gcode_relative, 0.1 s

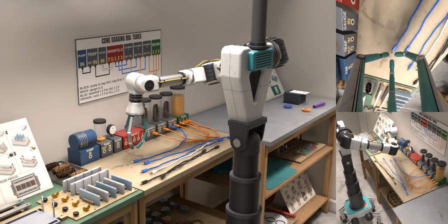R 545 70 931, 1 8 -100, -99 13 0, 19, tips 0 -16 200, 14 8 200, -13 8 200. Base. Camera -891 1451 1634, 64 -72 -26, -75 -66 0

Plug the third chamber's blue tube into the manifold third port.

G4 P0
